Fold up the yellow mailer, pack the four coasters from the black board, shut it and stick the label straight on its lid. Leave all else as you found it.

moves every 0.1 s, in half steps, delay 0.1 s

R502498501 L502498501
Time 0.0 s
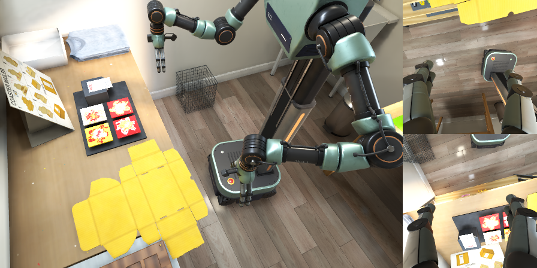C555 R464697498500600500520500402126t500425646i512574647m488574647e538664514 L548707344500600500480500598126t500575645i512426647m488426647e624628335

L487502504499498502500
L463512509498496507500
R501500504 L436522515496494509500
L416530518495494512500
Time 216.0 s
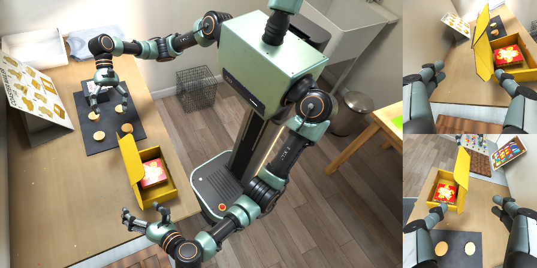C555 R428682405518560422417466455083t500449646i512549647m488549647e471683498 L465700316436538567575549544094t500556645i512446647m488446647e563691329

hold
hold
R502500501t500502500i500499500m500499500 Lt500498500m500501500
R501510502498502494500t500504500i500498500m500498500 L502502499505500494500t500496500i500501500m500502500
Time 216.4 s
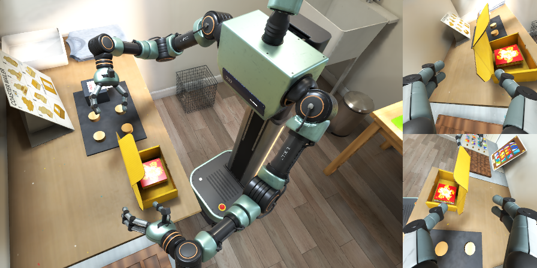C555 R429682405517560422417466455083t500449646i512549647m488549647e471683498 L466700317436538567575550544094t500556645i512446647m488446647e563691329

R501520504495506489500t500508500i500495500m500495500 L506504498508498491500t500491500i500505500m500505500
R502528508494508485500t500501500i500499500m500499500 L508506498511498488500t500496500
R505534509493510483500t500506500i500494500m500494500 L508506498511498488500i500502500
R505538509492512479500t500499500i500497500m500497500 L506506498511498488500t500491500i500508500m500509500
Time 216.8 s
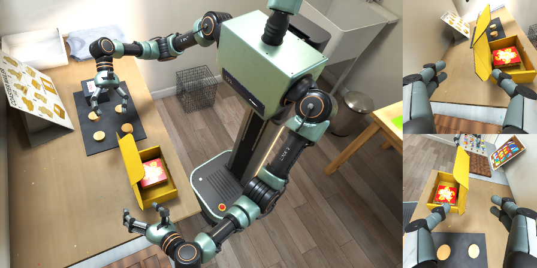C555 R429688406519555419412473461074t500455646i512546647m488546647e474684502 L467702316438538569578541548083t500550645i512450647m488450647e562690328

R502542508489512478500t500501500i500495500m500495500 L506508498511498488500t500499500i500505500m500505500
R501544510489512478500t500504500i500495500m500495500 L505508496511498488500t500499500i500505500m500504500
R503544510490512480500t500505499i500496500m500496500 L507506496509498489500t500501500i500505500m500504500
R504540507492512479500t500502500i500497500m500497500 L508506498509498489500t500498500
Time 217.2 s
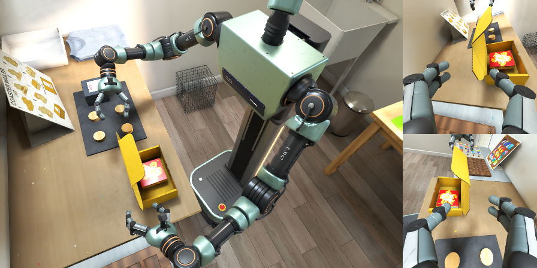C555 R429697407520546414406485470064t500459646i512540647m488540647e479686506 L467704315440537571580530552074t500547646i512456647m488456647e561689327

R504536507492510481500t500505500i500495500m500495500 L508506498511498488500t500497500i500505500m500505500
R504532507493508483500t500505500i500495500m500495500 L505506496511498488500t500496500i500504500m500504500
R504530505494508485500i500495500m500495500 L505506496511498488500t500495500i500505500m500505500
R501526504494508487500t500505500i500495500m500495500 L508508498511498488500t500495500i500504500m500504500
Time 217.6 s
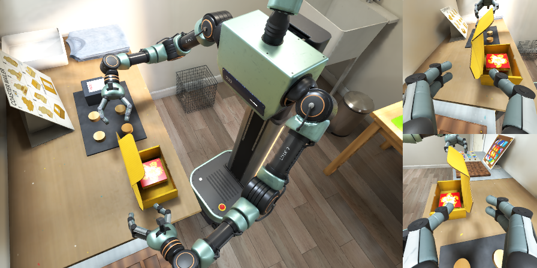C555 R429703408520540410403494476056t500463646i512536647m488536647e483688507 L468705315442537573581521555066t500544645i512460647m488460647e560688326

R504524505495508489500t500505500i500495500m500495500 L508508498512498490500t500495500i500505500m500505500
R504520505495506489500t500505500i500495500m500495500 L508508498512498490500t500495500i500504500m500504500
R503516503497504490500t500502500i500499500m500499500 L506506498509498489500t500495500i500505500m500505500
R503510503498502494500t500508498i500494499m500494499 L505506496509498489500t500495500i500505500m500505500
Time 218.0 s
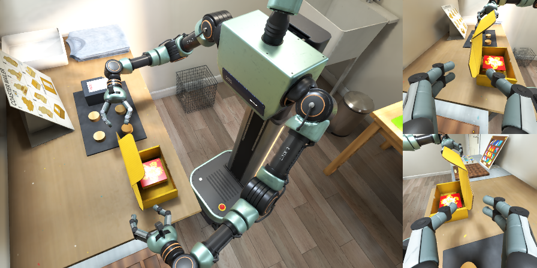C555 R429708409518535408402502481045t500469646i512530647m488530647e485690507 L469707314444535575582508557054t500537646i512466647m488466647e560687325

Rt500502500i500497500m500497500 L505506496509498489500t500495500i500505500m500505500
Rt500505499i500495499m500495499 L508506498509498489500t500495500i500505500m500505500
Rt500499500i500500501m500500501 L508506498510498491500t500495500i500503500m500503500
Rt500499500i500501500m500501500 Lt500494499i500505499m500504499
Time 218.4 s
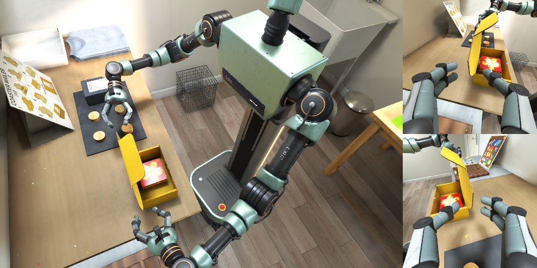C555 R429709409518534408402503482036t500473645i512526646m488526646e485690507 L470709313446534577581498559043t500531646i512472647m488471647e559685325

Rt500498501 L502500501501500498500t500498500i500501500m500501500
hold
L502496501
R503498497 L501498502i500501500
